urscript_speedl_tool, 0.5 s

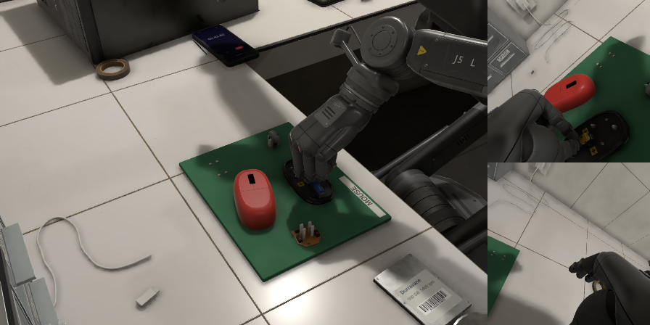R 5 339 829, 0 100 0, -96 0 -29, 96, tips 15 -12 123, 21 106 124, 4 106 125, -13 107 122, -28 104 102. L 82 541 598, -1 100 0, 91 1 41, 0, tips 14 -41 124, 18 -52 125, 7 -44 69, -10 -41 61, -22 -40 55. Camera 1339, -3 65 76, 100 4 0

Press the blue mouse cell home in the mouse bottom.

speedl(in_tool([-0.001, -0.002, -0.001, 0.00, 0.00, 0.00]), a=5) # right
rq_move(0) # right
set_thumb([0.000, 0.000, 0.000]) # right
set_index([0.000, 0.000, 0.000]) # right
set_middle([0.000, 0.000, 0.000]) # right
set_ring([0.000, 0.000, 0.000]) # right
set_little([0.000, 0.000, 0.000]) # right
speedl(in_tool([0.001, 0.003, 0.022, 0.00, 0.00, 0.00]), a=5) # left
rq_move(255) # left
set_thumb([0.000, -0.007, -0.003]) # left
set_index([0.001, 0.007, -0.002]) # left
set_middle([0.000, 0.000, 0.002]) # left
set_ring([0.000, 0.000, 0.000]) # left
set_little([0.002, 0.001, 0.003]) # left
